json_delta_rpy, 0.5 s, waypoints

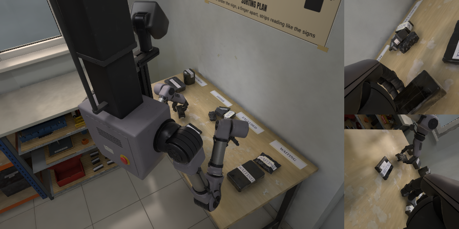R 417 -212 160, 38 -9 -92, 34 94 5, 96, tips 15 -18 120, 27 112 121, 5 110 124, -16 110 120, -39 99 105. L 561 200 50, 11 13 -99, -72 69 1, 40, tips 15 -19 124, 23 -73 125, 5 -74 125, -13 -74 122, -33 -68 109. Base. Camera -383 -558 1075, 56 50 -66, 60 -80 -9

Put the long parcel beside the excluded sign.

{"right": {"position": {"x": 17.7, "y": -8.1, "z": 29.8}, "rotation": {"roll": -5.0, "pitch": -14.1, "yaw": 20.4}, "grip": 0.91, "thumb": {"thumb_x": 0.0, "thumb_y": 9.8, "thumb_z": 3.9}, "index": {"index_x": -2.2, "index_y": -19.2, "index_z": 3.9}, "middle": {"middle_x": 0.0, "middle_y": -17.0, "middle_z": 1.0}, "ring": {"ring_x": 1.0, "ring_y": -16.1, "ring_z": 1.6}, "little": {"little_x": 2.1, "little_y": -7.0, "little_z": 3.4}}, "left": {"position": {"x": -0.6, "y": -72.6, "z": 64.6}, "rotation": {"roll": -8.5, "pitch": 21.9, "yaw": 8.0}, "grip": 0.27, "thumb": {"thumb_x": 0.6, "thumb_y": -14.8, "thumb_z": -2.8}, "index": {"index_x": -0.9, "index_y": 8.4, "index_z": -2.1}, "middle": {"middle_x": 0.0, "middle_y": 4.3, "middle_z": -1.1}, "ring": {"ring_x": 0.2, "ring_y": 2.8, "ring_z": -0.1}, "little": {"little_x": -0.4, "little_y": 0.2, "little_z": 0.0}}, "base": {"forward": 0.2, "left": 0.4, "turn_left": 0.0}}
